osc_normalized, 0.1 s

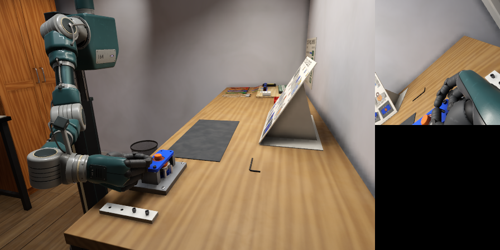R 544 -433 73, 42 89 -17, 90 -43 -1, 0, tips 18 36 106, 20 53 108, 7 45 63, -10 42 56, -22 42 51. Base. Camera 832 -896 318, -35 89 -30, 94 35 -6

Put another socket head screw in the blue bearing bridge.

[0.001, -0.001, -0.008, 0.000, 0.000, 0.000, 0.99, 0.000, 0.000, 0.000, 0.000, 0.000, 0.000, 0.000, 0.000, 0.000, 0.000, 0.000, 0.000, 0.000, 0.000, 0.000, 0.000, 0.000, 0.000]
